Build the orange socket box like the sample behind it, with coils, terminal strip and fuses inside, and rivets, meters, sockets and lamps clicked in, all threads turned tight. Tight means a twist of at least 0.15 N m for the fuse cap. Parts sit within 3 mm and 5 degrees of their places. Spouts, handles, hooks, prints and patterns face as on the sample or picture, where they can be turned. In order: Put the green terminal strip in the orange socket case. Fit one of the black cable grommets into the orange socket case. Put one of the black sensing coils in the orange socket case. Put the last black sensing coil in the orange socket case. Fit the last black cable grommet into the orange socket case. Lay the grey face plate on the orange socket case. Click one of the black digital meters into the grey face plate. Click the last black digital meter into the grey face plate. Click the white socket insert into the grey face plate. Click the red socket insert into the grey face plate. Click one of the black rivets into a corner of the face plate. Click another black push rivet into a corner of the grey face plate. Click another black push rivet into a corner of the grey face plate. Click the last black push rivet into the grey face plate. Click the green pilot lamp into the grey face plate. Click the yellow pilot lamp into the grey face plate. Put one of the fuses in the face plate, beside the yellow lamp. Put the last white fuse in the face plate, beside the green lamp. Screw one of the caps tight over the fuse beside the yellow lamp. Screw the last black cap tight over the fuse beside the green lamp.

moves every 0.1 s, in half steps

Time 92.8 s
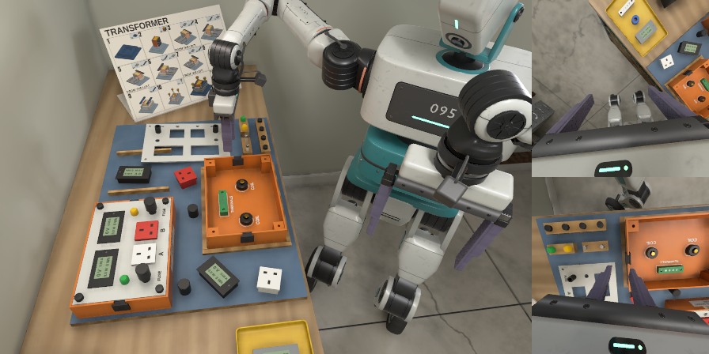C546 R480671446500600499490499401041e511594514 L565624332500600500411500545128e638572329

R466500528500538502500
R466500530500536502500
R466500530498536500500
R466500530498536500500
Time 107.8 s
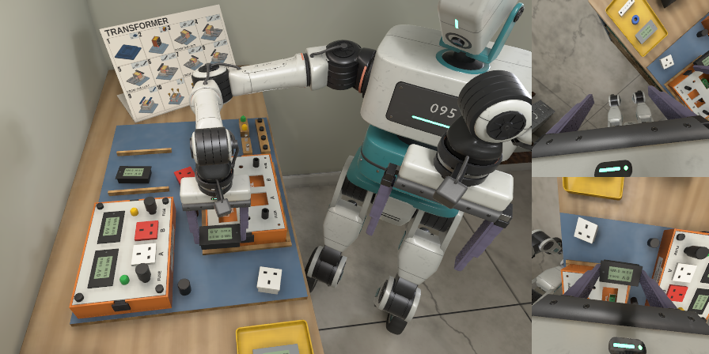C546 R482670366500600500401500484088e473620438 L565624332500600500411500545128e638571329

R500494522500464498500
R500496522500464498500
R500496522500464500500
R502494520500464500500
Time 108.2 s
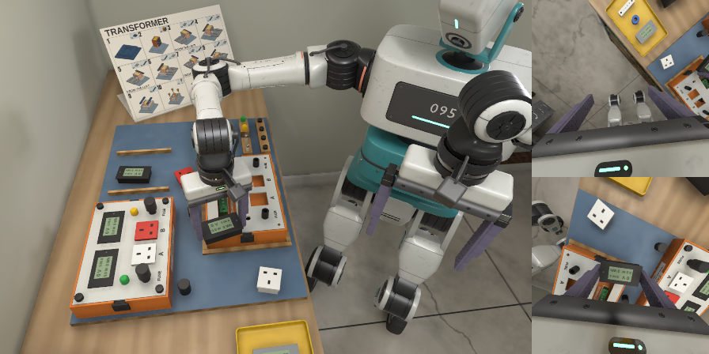C546 R482669371500600500410500457088e473619443 L565624332500600500411500545128e638571329

R502494520500464500500
R502494522500464500500
R500494522500464500500
R500496520502464500500
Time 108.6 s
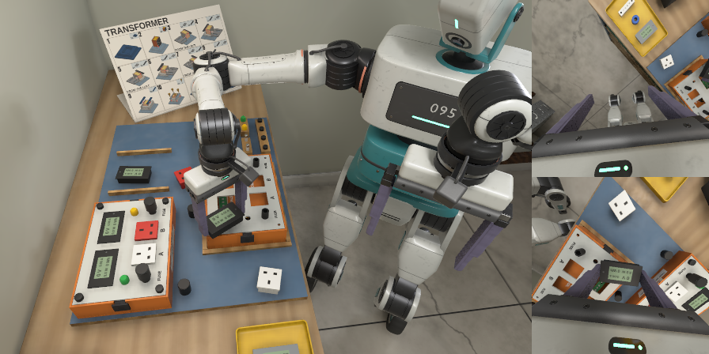C546 R482668376500600500425500433088e472618448 L565624332500600500411500545128e638571329

R500496520502464498500
R502496522500464498500
R502494522500464500500
R500494522500464500500
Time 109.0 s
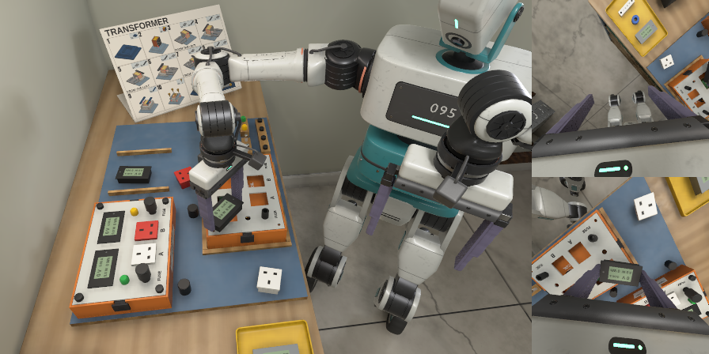C546 R483667381500600500447500415088e472617452 L565624332500600500411500545128e638571329

R500496520500464500500
R502496520500464500500
R502494522500464500500
R500494522500464500500
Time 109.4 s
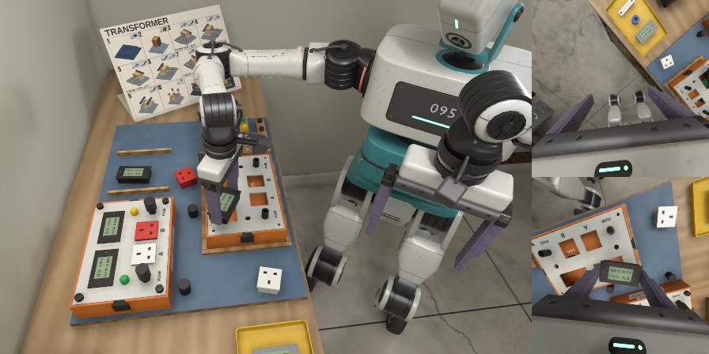C546 R483666385500600500473500404088e473615457 L565624332500600500411500545128e638571329

R500494520500464500500
R502494520500464500500
R502498522500464500500
R500512520502466500500
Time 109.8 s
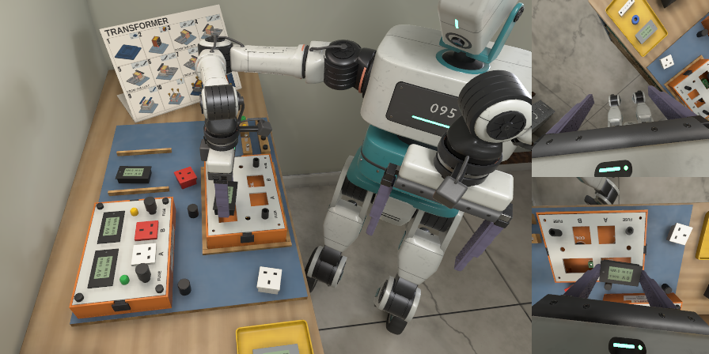C546 R483665390500600500501500400088e473614463 L565624332500600500411500545128e638571329

R501526518502470498500
R501538512500480498500
R500540506500490500500
R500526502
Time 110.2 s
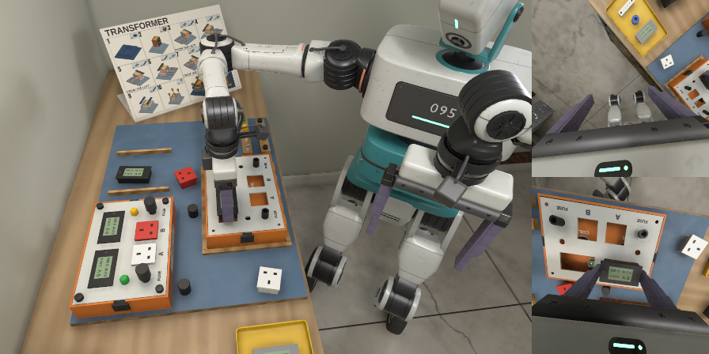C546 R483673392500600501515501401088e474614466 L565624332500600500411500545128e638571329

hold
hold
hold
R500502500
R500506500
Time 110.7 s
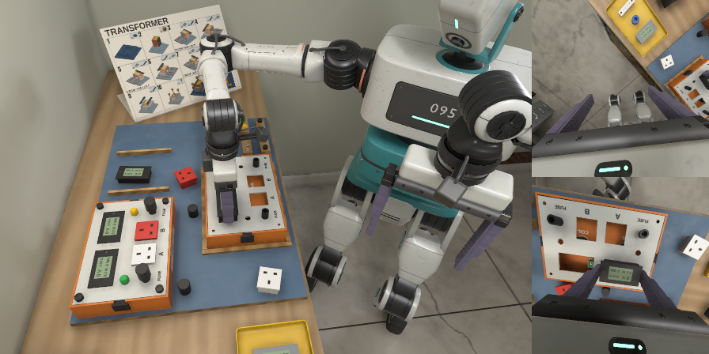C546 R483674392500600501515501401088e474615466 L565624332500600500411500545128e638571329

R500508500
R500508500498498500500
R500510500
R500512502500500500500
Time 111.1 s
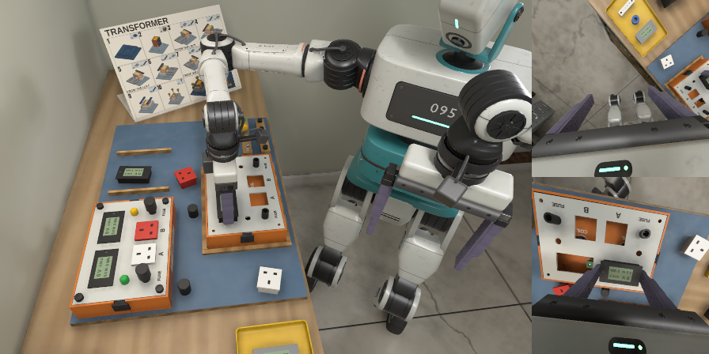C546 R483676392500600499515499401088e474614467 L565624332500600500411500545128e638571329

R500512500
hold
hold
R500500500500500502511
hold
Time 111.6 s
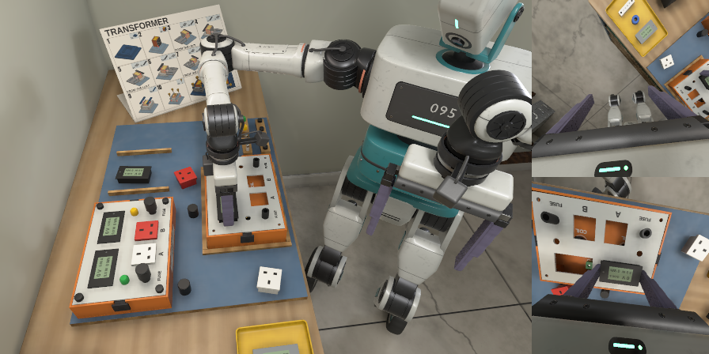C546 R483677392500600500515500401088e474615467 L565624332500600500411500545128e638571329

R500500500500500500500
hold
hold
hold
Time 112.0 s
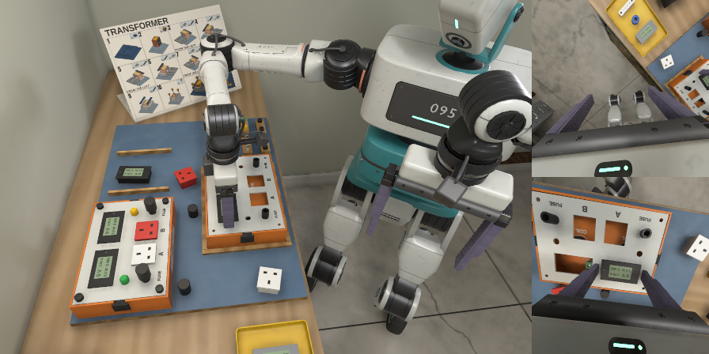C546 R483677392500600500515500401099e474615467 L565624332500600500411500545128e638571329

R500496500
R500482500
R500472500
R500480500
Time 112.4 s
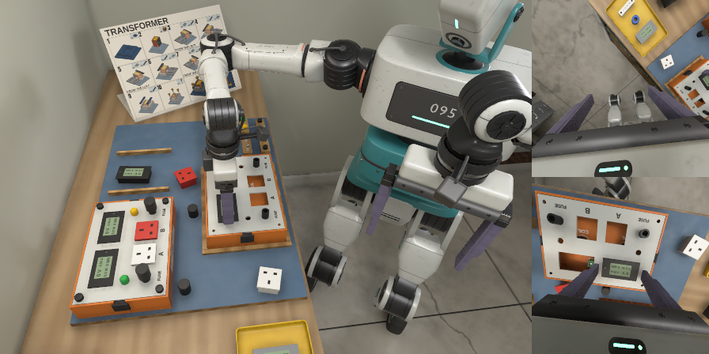C546 R483673392500600500515500401099e474614467 L565624332500600500411500545128e638571329

hold
hold
R500500500500500500479
hold
hold
